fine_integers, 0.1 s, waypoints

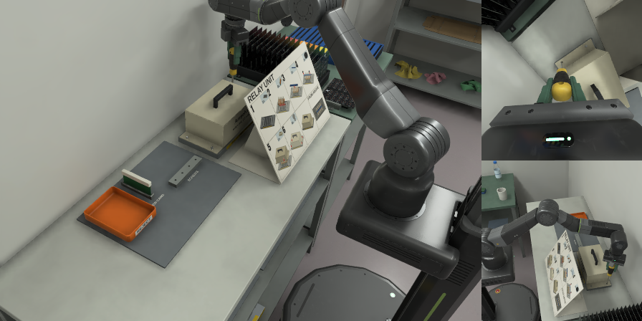R 728 -264 193, -1 0 -100, -86 50 1, 31. Base. Camera 74 901 934, 34 -66 -68, -87 -50 5
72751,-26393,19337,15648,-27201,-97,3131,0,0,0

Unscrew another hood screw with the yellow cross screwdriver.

72879,-26359,19139,23720,-20524,-85,2203,-6,12,6
